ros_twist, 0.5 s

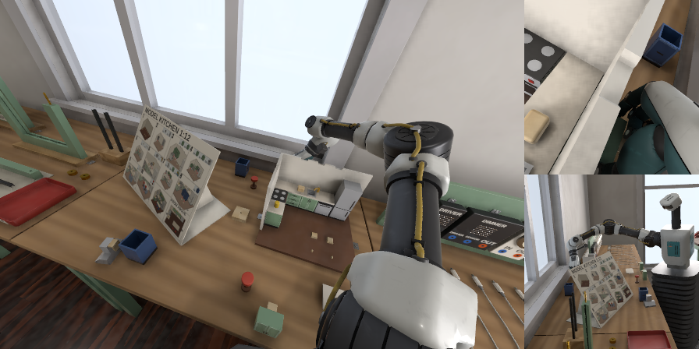R 408 -587 63, -25 9 -96, 85 50 -17, 34, tips 15 14 124, 16 81 126, 6 44 70, -9 40 62, -21 39 56. Base. Head -45 30. Camera 146 -70 503, 51 -61 -61, -70 -71 13

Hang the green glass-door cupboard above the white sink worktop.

twist: {linear: {x: -0.024, y: 0.000, z: 0.199}, angular: {x: 0.00, y: 0.00, z: 0.00}}
gripper: {position: 0.018}
thumb: {thumb_x: 0.000, thumb_y: 0.002, thumb_z: -0.001}
index: {index_x: 0.000, index_y: -0.002, index_z: -0.001}
middle: {middle_x: 0.000, middle_y: 0.000, middle_z: -0.008}
ring: {ring_x: -0.001, ring_y: 0.001, ring_z: -0.006}
little: {little_x: -0.001, little_y: 0.000, little_z: -0.005}
cmd_vel: {linear: {x: 0.000, y: 0.000}, angular: {z: 0.000}}
head: {pan: 0.00, tilt: 0.00}
